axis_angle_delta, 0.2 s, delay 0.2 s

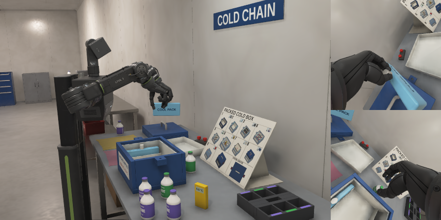R 432 -338 313, 1 0 -100, 87 50 0, 34, tips 13 16 105, 20 63 105, 5 62 105, -9 34 55, -18 33 50. L 455 146 264, 0 0 -100, -100 7 0, 9, tips 14 -29 104, 20 -47 105, 5 -53 105, -8 -36 47, -18 -35 43. Base. Camera 514 -1771 563, -3 98 -18, 100 3 -4

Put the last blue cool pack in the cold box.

right position: 0.0 -0.1 0.0; rotation: 0.89 -0.43 0.16 0.1; gripper: 3.4; thumb: 0.0 -0.1 -0.1; index: 0.0 0.0 0.0; middle: -0.1 0.0 0.0; ring: 0.0 0.0 0.0; little: 0.0 0.0 0.0
left position: -0.5 -2.9 0.5; rotation: 0.02 0.02 1.00 3.5; gripper: 0.0; thumb: 0.3 -3.0 -1.6; index: -0.2 1.2 -0.5; middle: -0.2 2.2 -1.3; ring: 0.0 0.0 0.0; little: 0.0 0.0 0.0
base: 0.0 0.0 0.0
